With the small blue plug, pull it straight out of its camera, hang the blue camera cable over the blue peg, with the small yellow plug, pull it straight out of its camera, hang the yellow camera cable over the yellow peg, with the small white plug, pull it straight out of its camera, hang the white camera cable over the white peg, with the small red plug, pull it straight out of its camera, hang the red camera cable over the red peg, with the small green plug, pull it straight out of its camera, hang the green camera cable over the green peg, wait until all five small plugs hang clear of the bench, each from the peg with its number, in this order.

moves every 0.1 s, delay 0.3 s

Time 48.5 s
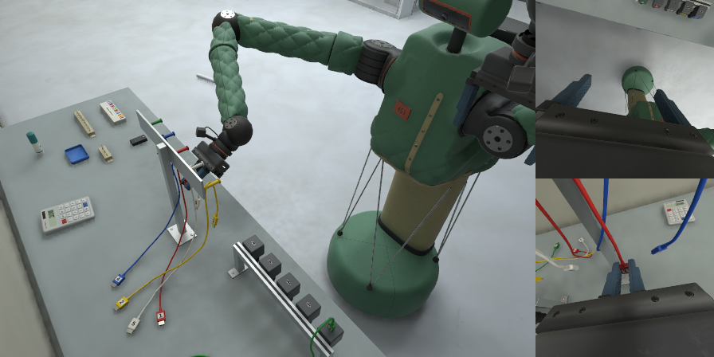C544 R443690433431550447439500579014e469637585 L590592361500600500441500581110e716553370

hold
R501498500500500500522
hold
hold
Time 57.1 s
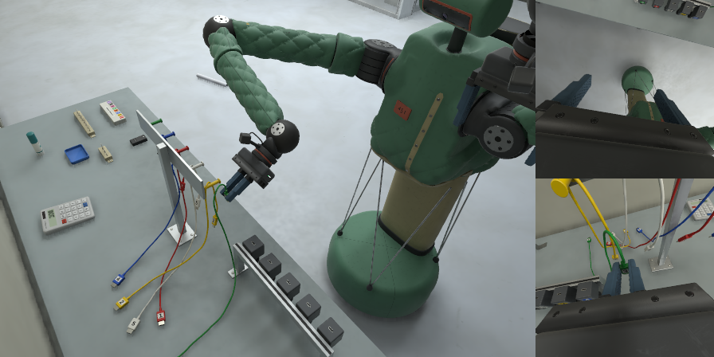C544 R471677416431550447439500579014e466631565 L591592361500600500441500581110e716553370

R466494546e514507553
R466494545e515509551
R467492541e515509545
R466489538e516504541
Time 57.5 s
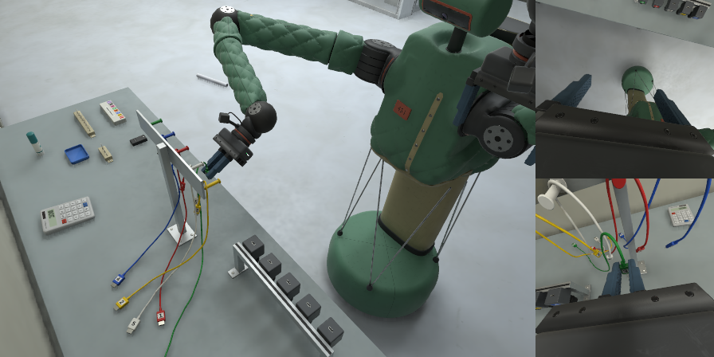C544 R456675435431550447439500579014e471632590 L590592361500600500441500581110e716553370

R466485534e515503534
R470479529e513501527
R479467520e509494516
R490459510e505489507
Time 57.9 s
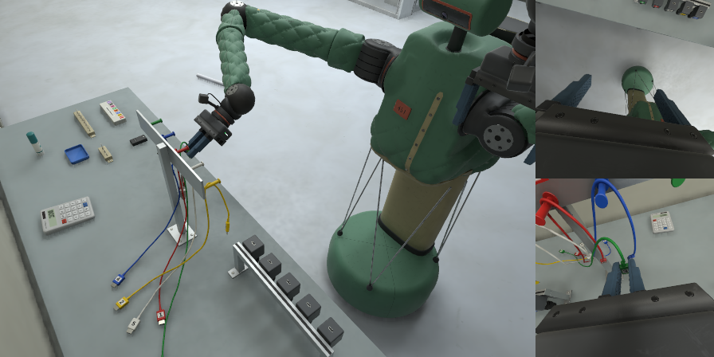C544 R441672453431550447439500579014e478635609 L590592362500600500441500581110e716553370

R496454504e502486500
R497455504e502486500
R491465512
R483476520
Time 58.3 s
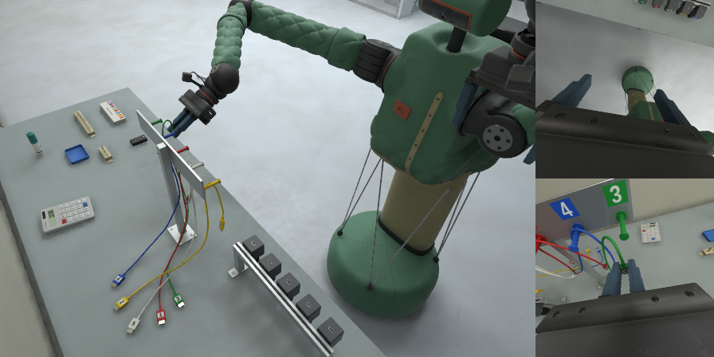C544 R433658460431550447439500579014e482631615 L590592362500600500441500581110e716553370

R479494519
R479509513
R483522503
R489527494
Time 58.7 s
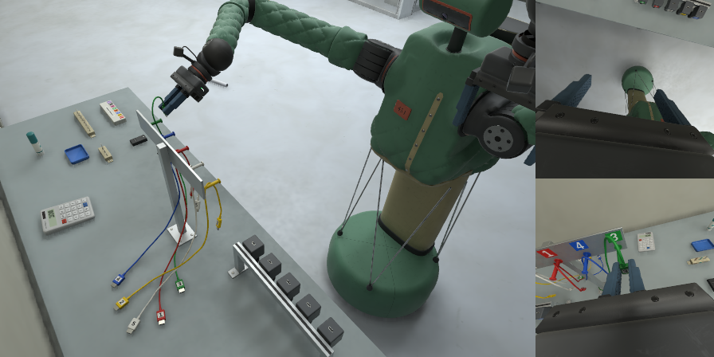C544 R427645466431550447439500579014e485630620 L590592362500600500441500581110e716553370

R494533491e492507489
R498536492e493508491
R500541495e494510493
R501547497e494515494
